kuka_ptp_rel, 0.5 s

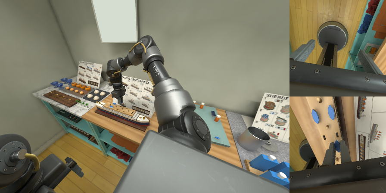R joints -54 133 25 86 -54 27 120, 528 -522 155, -1 0 -100, 6 -100 0, 13. L joints 124 -3 -92 123 -67 26 -138, 316 -20 268, 0 0 -100, 0 -100 0, 110. Torso joints 739. Base. Head -63 35. Camera 90 -78 632, 37 -73 -58, -89 -45 0

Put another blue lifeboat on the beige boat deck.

R: PTP_REL {A1 -2.91, A2 1.15, A3 0.58, A4 -2.20, A5 1.45, A6 0.21, A7 0.44}
R: GRIP(7.0)
L: PTP_REL {A1 -0.07, A2 0.12, A3 -0.09, A4 -0.02, A5 0.00, A6 -0.03, A7 -0.17}
